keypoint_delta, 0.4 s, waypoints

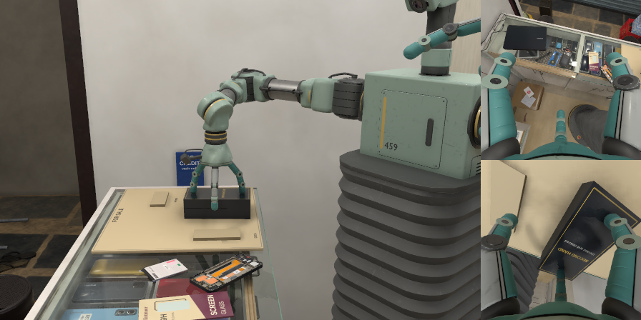R -67 473 1246, 0 100 0, 2 0 100, 142, tips 0 -79 147, 68 40 146, -69 40 146. L 277 81 601, -75 65 -16, -53 -43 73, 142, tips 0 82 147, 71 -41 147, -71 -41 147. Base. Camera 552, 0 29 96, 100 0 0

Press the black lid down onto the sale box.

R501510500499500495500500504i500499501m500500500 L501500499 B500500500
